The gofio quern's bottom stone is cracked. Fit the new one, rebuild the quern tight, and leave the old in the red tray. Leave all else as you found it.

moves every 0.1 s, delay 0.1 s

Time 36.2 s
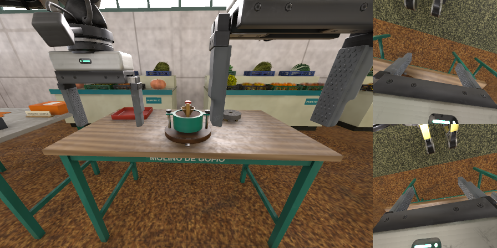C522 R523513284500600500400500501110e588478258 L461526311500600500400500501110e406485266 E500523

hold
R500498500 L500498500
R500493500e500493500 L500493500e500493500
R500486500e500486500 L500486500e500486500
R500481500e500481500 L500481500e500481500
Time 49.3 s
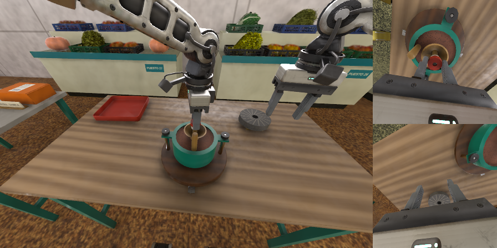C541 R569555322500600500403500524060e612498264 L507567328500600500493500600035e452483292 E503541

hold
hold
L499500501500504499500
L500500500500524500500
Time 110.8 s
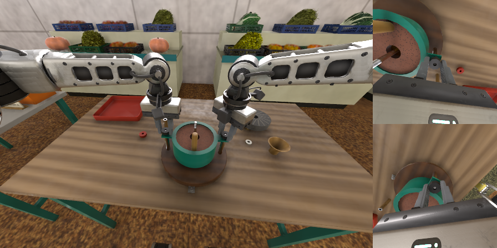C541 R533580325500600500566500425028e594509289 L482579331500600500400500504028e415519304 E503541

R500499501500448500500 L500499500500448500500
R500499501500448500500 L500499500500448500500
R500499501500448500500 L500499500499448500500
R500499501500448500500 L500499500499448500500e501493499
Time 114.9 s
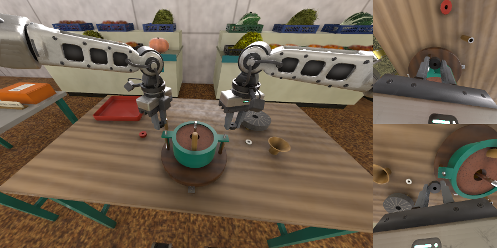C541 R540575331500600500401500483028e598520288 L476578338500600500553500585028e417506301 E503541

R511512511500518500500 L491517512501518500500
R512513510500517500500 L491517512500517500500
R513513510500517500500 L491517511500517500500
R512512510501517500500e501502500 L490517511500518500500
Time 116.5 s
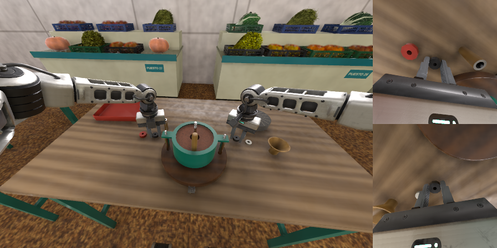C541 R556607345500600500419500559028e599534289 L464609354500600500598500519028e417527306 E503541

R500504500
L500501499500500500500
hold
hold
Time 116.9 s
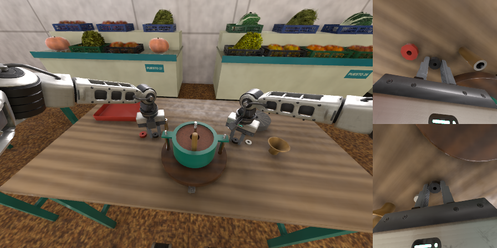C541 R556609345500600501419500559028e599535289 L464609354500600500598500519028e417527306 E503541

hold
R500501500499500500512 L500501500500500500512
hold
hold
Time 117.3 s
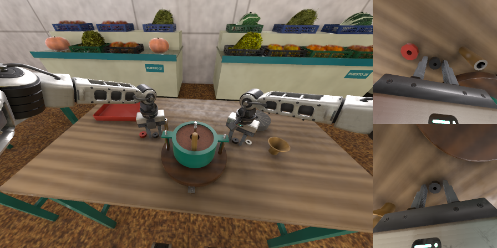C541 R556609345500600500419500559040e599535289 L464609354500600500598500519040e417527306 E503541

hold
R500497501 L500495500
R500493501 L500488500
R500489500 L501477499500501500500
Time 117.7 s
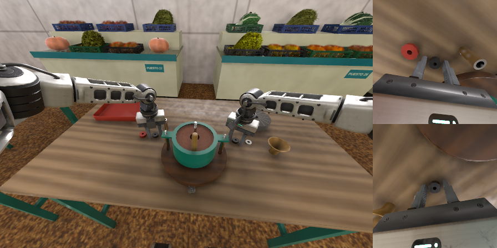C541 R556608345500600500419500559040e598535289 L464608354500600500598500519040e416527306 E503541

R500487499 L501466498500504500500
R499486499500501500500 L502463497500509500500
R498484498500503500500 L504467495501513500500
R497484497500504500500 L505476494501514500500
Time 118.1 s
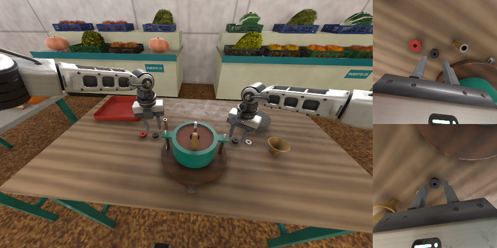C541 R556603344500600500420500560040e599533289 L464594353500600501600500509040e414521304 E503541

R496485496499505501500 L505484495501512500500
R495487496499507501500 L504489496501511500500e500491498
R493489495499509501500e500490499 L503490496501511500500
R492489493499510501500e500490499 L504491495500511500503
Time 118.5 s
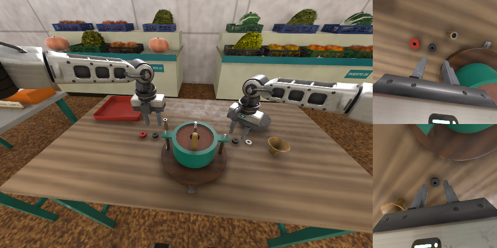C541 R554596343499600499426500567040e600530288 L466587351500600503600500491040e413516303 E503541

R492489493499510501500e500494500 L504491495500512500500
R493489493499510501503 L505491495501513500500
R493490493499510501500 L505491494501514500500
R492490493499511501500 L505492494501515499500
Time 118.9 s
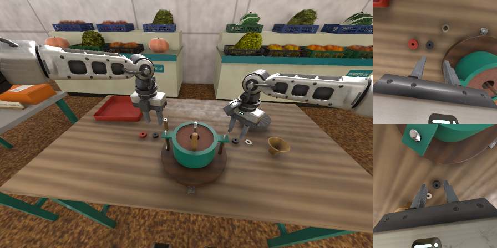C541 R550592340497600498437500577040e600527288 L468583348501600503596500472043e413514302 E503541

R491490493499511501500 L506491494501515499500
R492489494499510501500 L506492493501516500500
R492489494499510501500 L506493493501517500500
R492490493499510501500 L506493492501518499500
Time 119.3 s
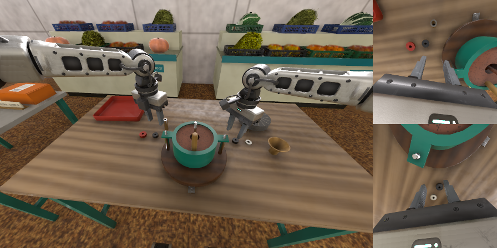C541 R547587337495600497450500587043e600525288 L471579345502600505587500450043e412513301 E503541

R492490493499510501500 L506492492501518499500
R492489493499511502500 L507492492501518499500
R492489493500511502500 L507492493501518499500
R492490493500510501500 L507493493501518499500
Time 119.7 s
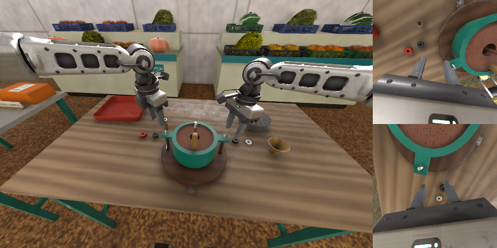C541 R543582334493600497465500594043e601523287 L474576342505600505570500428043e411512300 E503541

R492490494499510501500 L507493492501517499500
R492490494499510502500 L507492492500517499500
R492490494500510502500 L506492492500518498500
R492490493500510501500 L506493492501518498500
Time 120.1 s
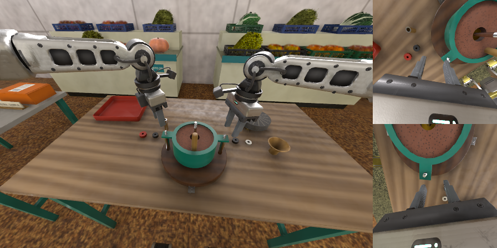C541 R540579331491600498477500597043e601521287 L476573339507600505551500414043e410512300 E503541

R491489493500510501500 L506494492501517499500
R492490494500510501500 L506494493500516499500e501496499
R493492495499510502500 L506495493500515499500
R494494495499509502500 L505497494500514499500
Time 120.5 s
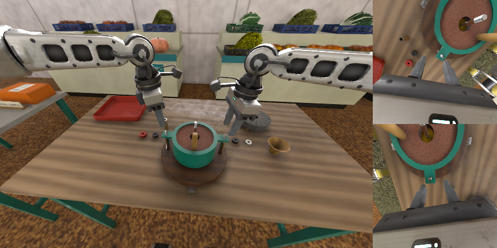C541 R536573328488599500495500600043e601518286 L479570335511599503524500403043e409511299 E503541

R494497495500508501500 L505498494500513499500
R495500496500506501500 L504500494500512499500
R496503496500505501500 L504502495500511499500
R497506497500504500500 L504506495500511499500
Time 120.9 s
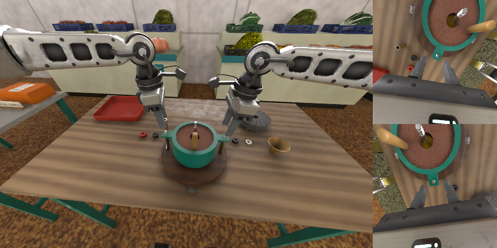C541 R534572326486599501506500600043e601518286 L481569333513599501505500400043e410512299 E503541

R498508498500503500500 L505512495500511499500
R498508499 L503517496500509499500
R500508500e500500500 L501517498
R500507500500500500500 L500512499500501500500
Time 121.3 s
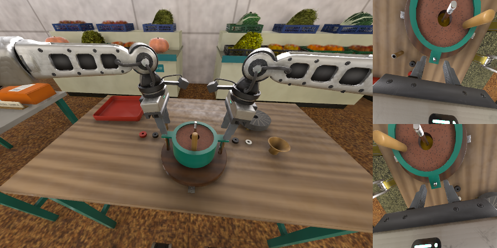C541 R533576326486599501510500600043e601519286 L482575331514599499491500400043e410515300 E503541

L500506500
R500501500
hold
L500500500
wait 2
R500508500 L500508500
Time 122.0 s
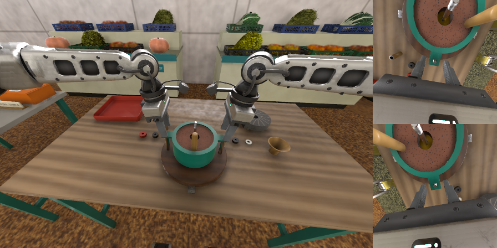C541 R533577326486599501510500600043e601519286 L483577331514599499491500400043e410516301 E503541

R500516500 L500515500
R500518500 L500518500
R500514500 L500515500
R500509499 L500509499
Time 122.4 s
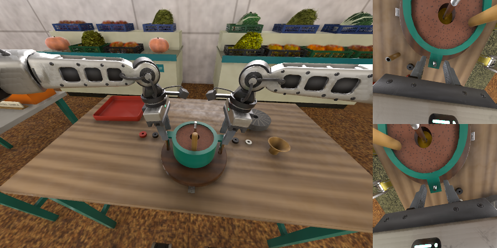C541 R533582326486599501510500600043e601521287 L482582331514599499491500400043e410519301 E503541

R500504500 L500504500
hold
hold
R500500500500500500460 L500500500500500500460
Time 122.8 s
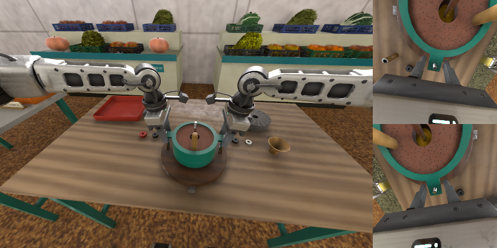C541 R533585326486599501510500600043e601522287 L483585331514599499491500400043e410520302 E503541

R500500500500500500460 L500500500500500500460
R500500500500500500460 L500500500500500500460
L500500500500500500490
L500500500500500500490
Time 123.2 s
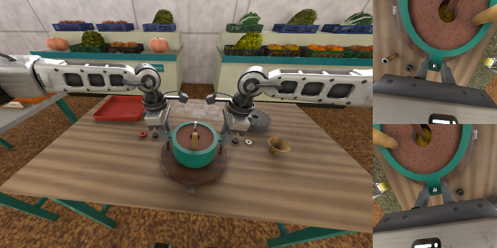C541 R533585326486599501510500600029e601522287 L483585331514599499491500400029e410520302 E503541

L500500500500500500490
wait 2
R500492500 L500491500
R500482500 L500481500
R500468500 L500467500
R500457500 L500457500e501479495
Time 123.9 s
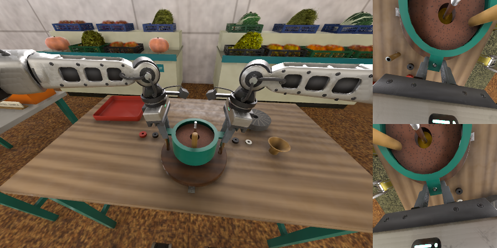C541 R533579325486599501510500600029e601521286 L482579330514599499491500400029e410518301 E503541

R500450500 L500449500e502476494
R500447500 L500447499e503477494
R500447500 L500446500e505478495
R501449500 L501448500e507479495
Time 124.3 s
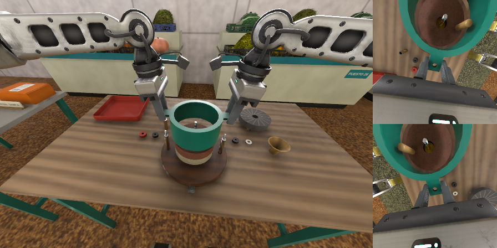C541 R533560326486599501509500600029e600512285 L482560331514599499491500400029e410509299 E503541

R503457499 L503456499e508482496
R507467497 L507467497e510486498
R517483494 L517483494e514490502
R528498490 L528497490e519494506
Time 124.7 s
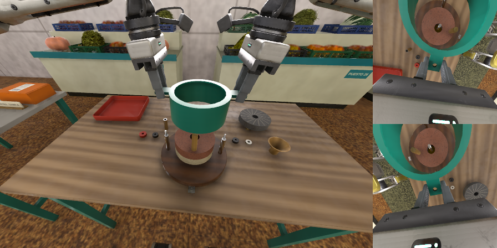C541 R535540325486599501510500600029e599504283 L485540330514599499491500400029e414501297 E503541

R539508486 L539508486e525496509
R545513483 L545513483e530498510
R548515482 L548515482e535498509
R548516482 L548515482e538499508
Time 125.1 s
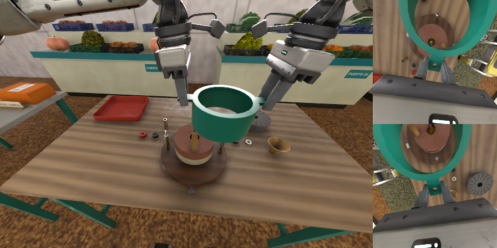C541 R552544318486599501510500600029e610509273 L502544323514599499491500400029e424499300 E503541

R547516482 L547516482e539500507
R546517482 L546517482e539503506
R543519483 L543519484e538505504
R539522485 L539522486e536506502
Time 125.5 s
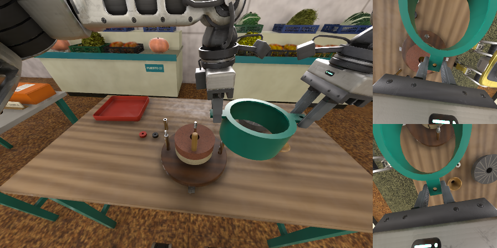C541 R573552310486599501510500600029e622517257 L522552315514599499491500400029e441499303 E503541

R534526487 L534526487
R530529489 L530529489
R525532491 L526532491
R521536492 L521535492
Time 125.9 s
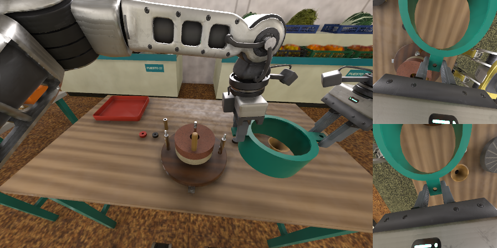C541 R587564305486599501510500600029e628525244 L537564310514599499491500400029e456503304 E503541

R516540494 L516539493
R513542495 L513542495
R508543497 L508542497
R504540498 L504540498
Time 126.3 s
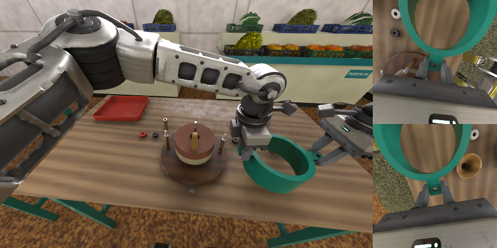C541 R593579302486599501510500600029e629530235 L543579307514599499491500400029e465511305 E503541

R502530499 L502530499
R501519500 L501518500
R500509500 L500508500
R499504500 L500503500
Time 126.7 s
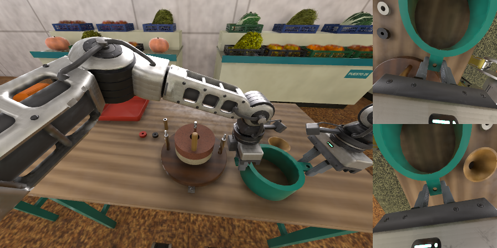C541 R595593302486599501510500600029e629532235 L544593307514599499491500400029e467518306 E503541

hold
hold
hold
R500501499500500500513 L500500500500500500513
hold
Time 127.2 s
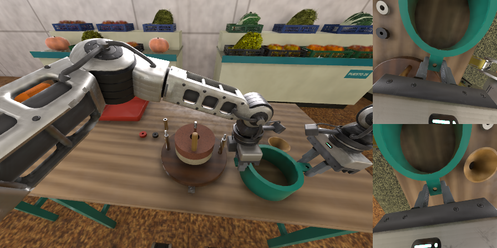C541 R595594302486599501510500600029e629532235 L544594307514599499491500400029e467519306 E503541

R500501500
hold
R500496500 L499497500
R500489500 L498490500
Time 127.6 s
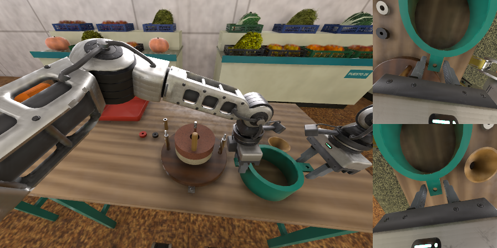C541 R594594302486599501510500600042e629532235 L544594307514599499491500400042e467519306 E503541

R500480500 L492481501500500501500
R500471500 L482474504500501502500
R500471500 L472470505500500503500
R499478500 L466466506500500504500
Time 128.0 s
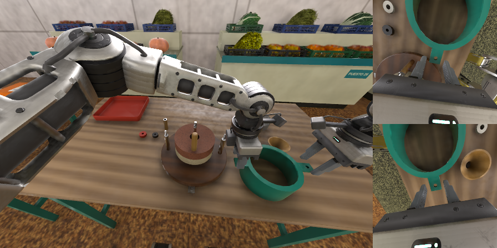C541 R594586302486599501510500600042e629531234 L540586308513599499490500400042e463514306 E503541

R500487500 L464465507500500504487e470475497
R500495500 L464465507500500504500
L464465507500500504500
L464465506500500504500
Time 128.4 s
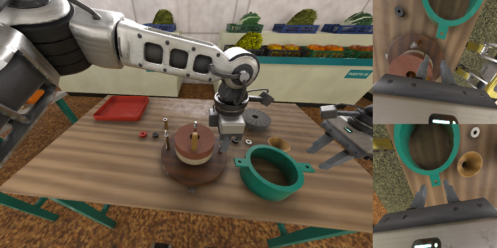C541 R594580302486599501510500600042e629530234 L527573310508600499490500400029e450504306 E503541

L466467506500500504500
L471473505500500504500
L478484504500500503500
L484499503500500502500
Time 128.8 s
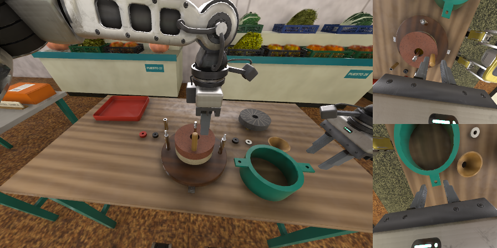C541 R594580302486599501510500600042e629531235 L511557313502600500491500400029e438498303 E503541

L491509502
L496513501500500501500
L500511500
L501506500
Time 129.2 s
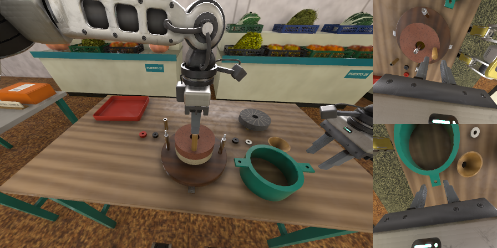C541 R594580302486599501510500600042e629531235 L506559314500600500490500400029e435499303 E503541

hold
L500501500
hold
hold
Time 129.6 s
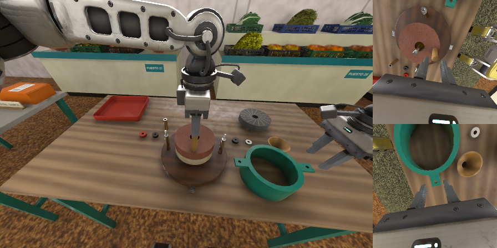C541 R594580302486599501510500600042e629530235 L506561314500600500490500400029e435499303 E503541

hold
L500506500
L500513500
L500522500
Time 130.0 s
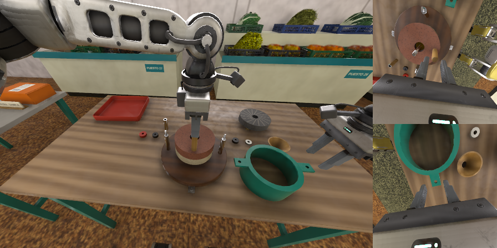C541 R594580302486599501510500600042e629530235 L506563314500600500491500400029e435500303 E503541

L500528500
L500531500e502511505
L500529500e503510504
L500522500
